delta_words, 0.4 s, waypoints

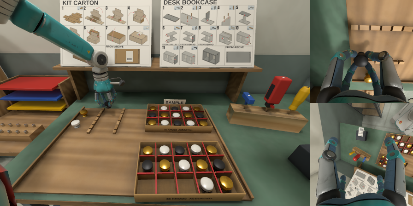R 287 -163 220, 42 91 -1, -72 34 60, 126, tips 0 -73 123, 72 0 123, 0 72 123, -72 0 123. L -233 338 538, 1 100 0, 70 -1 -71, 30, tips 0 21 123, 22 0 124, 0 -22 123, -21 0 123. Base. Head 37 32. Camera 406, 0 53 85, 100 0 0

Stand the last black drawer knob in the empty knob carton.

R right 0 L right 27 up 16 near 30 tipaway 0 close 15t500495498i490500496m501509497r508500497
